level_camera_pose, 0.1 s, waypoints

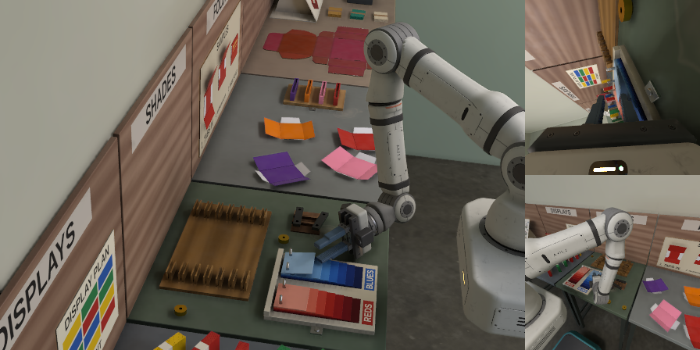R 184 1014 1397, -80 20 -57, 22 97 3, 29. Base. Camera 1067, 3 51 86, 100 -5 0
R546754599420520443522597503029 B500500500

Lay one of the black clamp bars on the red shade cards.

R550753600429526434518596519031
